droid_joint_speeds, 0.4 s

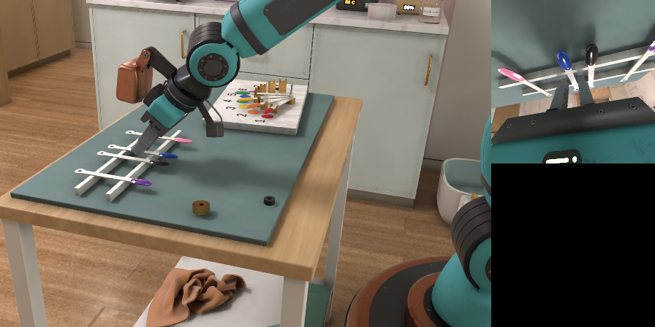R joints -10 0 128 -17 17 23, 694 96 757, 59 2 -80, -3 100 0, 19. Camera 254 881 1138, 27 -87 -42, -95 -31 4

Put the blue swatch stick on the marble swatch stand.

[0.00, 0.00, 0.00, 0.01, 0.00, -0.01, 0.87]
